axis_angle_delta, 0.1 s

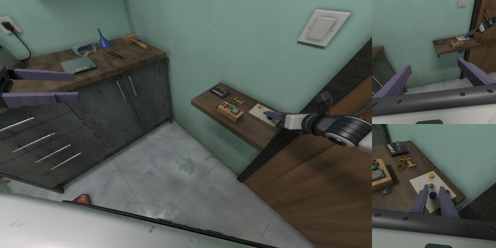R 615 -308 39, 80 19 -57, 22 -97 0, 30. L 403 401 234, 67 -65 -36, -69 -72 4, 128. Camera 146 14 437, 64 12 -76, 18 -98 0

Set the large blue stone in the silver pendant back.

right position: 0.0 0.0 -1.2; rotation: -0.02 -0.95 0.33 0.1
left position: 0.0 0.0 0.0; rotation: 0.07 0.15 0.99 0.1
